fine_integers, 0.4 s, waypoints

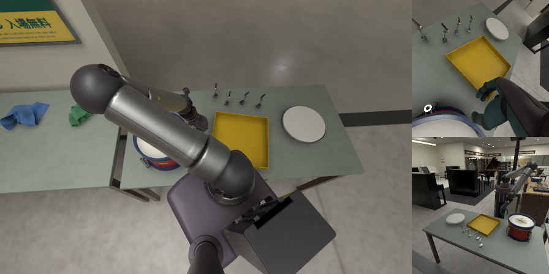R 403 -79 221, 19 27 -94, -44 -84 -32, 31, tips 15 24 124, 23 70 125, 6 70 125, -10 40 66, -21 39 59. Base. Head -33 63. Camera -5 121 1020, 37 -24 -89, -54 -84 0
40265,-7943,22087,-27396,6932,-1720,3121,1480,2370,12423,2344,6989,12546,628,6993,12500,-966,4048,6580,-2119,3874,5920,0,0,0,-5719,11073

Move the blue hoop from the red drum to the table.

40471,-5178,22295,-27107,7256,-1284,3119,1544,2407,12425,2355,7032,12571,626,7011,12506,-968,4049,6587,-2103,3875,5959,-18,-9,-2,-5715,11072
